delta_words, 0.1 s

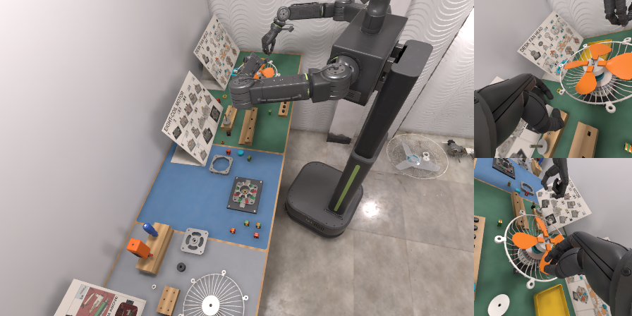R 97 891 1321, -1 100 0, -84 -1 -55, 3, tips 13 30 105, 20 46 106, 5 46 106, -9 33 56, -18 33 50. L -28 892 1100, 10 99 9, 65 0 -76, 12, tips 14 -22 90, 15 -56 92, 5 -37 62, -8 -34 55, -18 -34 49. Base. Camera 1127, -8 82 57, 100 9 0

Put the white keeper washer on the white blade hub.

R right 2 away 1 cw 2 open 16t500490499i500512499m500512499r500500499l501500500 L right 0 close 1t500500500i500500500m500500500r500500500l500500500 B500500500
